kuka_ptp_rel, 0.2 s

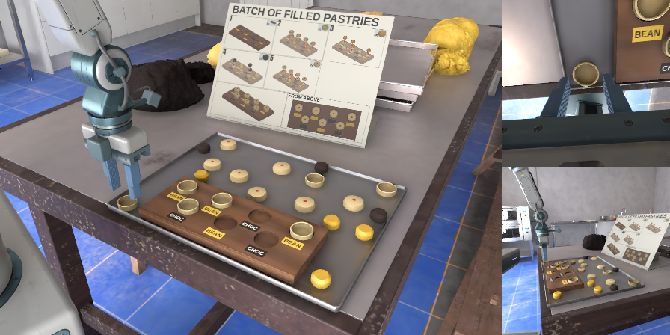R joints -34 20 -11 142 12 19 -5, 345 126 47, 0 0 -100, 29 -96 0, 42. Torso joints 456. Base. Camera 107 -513 477, 55 65 -52, 76 -65 0

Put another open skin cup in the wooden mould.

PTP_REL {A1 0.29, A2 0.59, A3 0.34, A4 -0.08, A5 0.28, A6 -0.50, A7 -0.24}
